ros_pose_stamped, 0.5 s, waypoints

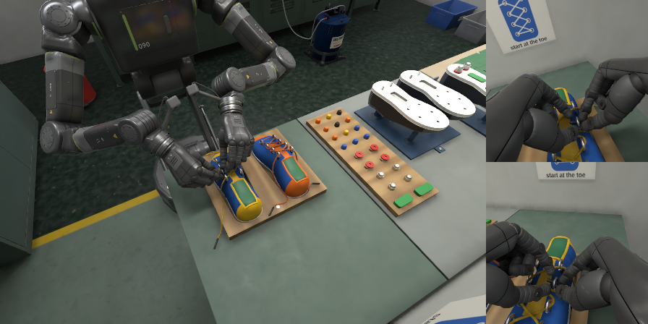R 574 -8 90, 15 65 -75, 99 -7 14, 0, tips 15 38 124, 16 54 126, 7 44 66, -10 42 58, -22 41 53. L 569 19 101, 34 -44 -83, -93 -6 -35, 3, tips 15 -34 124, 15 -61 125, 6 -43 74, -10 -41 66, -21 -39 59. Base. Camera 927 -89 604, -56 24 -80, 45 89 -4
right_pose: {position: {x: 0.5735, y: -0.0078, z: 0.0901}, orientation: {x: -0.668, y: -0.653, z: -0.302, w: 0.190}}
right_gripper: {position: 0.0000}
right_thumb: {thumb_x: 0.0150, thumb_y: 0.0380, thumb_z: 0.1245}
right_index: {index_x: 0.0163, index_y: 0.0537, index_z: 0.1258}
right_middle: {middle_x: 0.0066, middle_y: 0.0445, middle_z: 0.0656}
right_ring: {ring_x: -0.0103, ring_y: 0.0415, ring_z: 0.0583}
right_little: {little_x: -0.0217, little_y: 0.0405, little_z: 0.0531}
left_pose: {position: {x: 0.5688, y: 0.0192, z: 0.1008}, orientation: {x: 0.667, y: -0.686, z: 0.288, w: 0.034}}
left_gripper: {position: 0.0031}
left_thumb: {thumb_x: 0.0145, thumb_y: -0.0338, thumb_z: 0.1241}
left_index: {index_x: 0.0155, index_y: -0.0607, index_z: 0.1252}
left_middle: {middle_x: 0.0059, middle_y: -0.0432, middle_z: 0.0739}
left_ring: {ring_x: -0.0098, ring_y: -0.0405, ring_z: 0.0657}
left_little: {little_x: -0.0215, little_y: -0.0386, little_z: 0.0593}
base: {forward: 0.0000, left: 0.0000, turn_left: 0.000}

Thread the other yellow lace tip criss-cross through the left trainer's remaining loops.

right_pose: {position: {x: 0.5734, y: -0.0076, z: 0.0903}, orientation: {x: -0.668, y: -0.653, z: -0.302, w: 0.190}}
right_thumb: {thumb_x: 0.0155, thumb_y: 0.0445, thumb_z: 0.1222}
right_index: {index_x: 0.0173, index_y: 0.0469, index_z: 0.1236}
right_middle: {middle_x: 0.0066, middle_y: 0.0446, middle_z: 0.0656}
right_ring: {ring_x: -0.0105, ring_y: 0.0418, ring_z: 0.0580}
right_little: {little_x: -0.0211, little_y: 0.0400, little_z: 0.0538}
left_pose: {position: {x: 0.5701, y: 0.0181, z: 0.0998}, orientation: {x: 0.667, y: -0.686, z: 0.289, w: 0.033}}
left_gripper: {position: 0.0000}
left_thumb: {thumb_x: 0.0145, thumb_y: -0.0378, thumb_z: 0.1241}
left_index: {index_x: 0.0155, index_y: -0.0567, index_z: 0.1252}
left_middle: {middle_x: 0.0058, middle_y: -0.0434, middle_z: 0.0739}
left_little: {little_x: -0.0213, little_y: -0.0386, little_z: 0.0592}
base: {forward: 0.0000, left: 0.0002, turn_left: 0.000}
